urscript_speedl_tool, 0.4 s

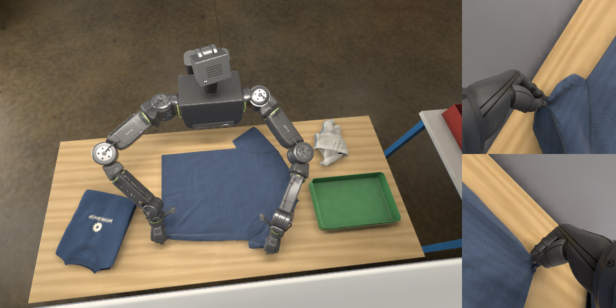R -296 1289 194, 0 100 -1, 10 -1 -99, 0, tips 11 32 105, 19 42 105, 5 43 106, -11 38 102, -23 40 92. L 176 1274 152, 0 100 0, 32 1 95, 0, tips 12 -35 105, 19 -44 106, 4 -43 106, -11 -38 102, -23 -40 92. Base. Camera 1320, 1 90 44, 100 -1 0

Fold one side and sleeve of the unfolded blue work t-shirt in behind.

speedl(in_tool([0.000, 0.008, 0.019, 0.00, 0.00, 0.00]), a=5) # right
rq_move(255) # right
set_thumb([0.000, 0.000, 0.000]) # right
set_index([0.000, 0.000, 0.000]) # right
set_middle([0.000, 0.000, 0.000]) # right
set_ring([0.000, 0.000, 0.000]) # right
set_little([0.000, 0.000, 0.000]) # right
speedl(in_tool([-0.006, -0.016, 0.042, 0.00, 0.00, 0.00]), a=5) # left
rq_move(255) # left
set_thumb([0.000, 0.000, 0.000]) # left
set_index([0.000, 0.000, 0.000]) # left
set_middle([0.000, 0.000, 0.000]) # left
set_ring([0.000, 0.000, 0.000]) # left
set_little([0.000, 0.000, 0.000]) # left
set_base([0.000, 0.000, 0.000])
